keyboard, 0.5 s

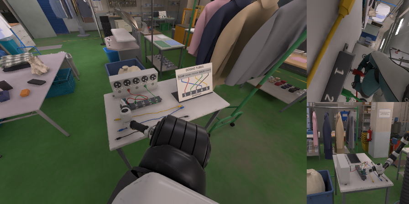R -211 634 623, 35 39 85, -92 -1 38, 1, tips 17 35 106, 18 57 108, 7 45 62, -10 43 56, -22 42 51. Base. Head -67 45. Camera 1514, 0 71 71, 100 -1 0

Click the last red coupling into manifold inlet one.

> d4 f8 s2 i1 j3 x1
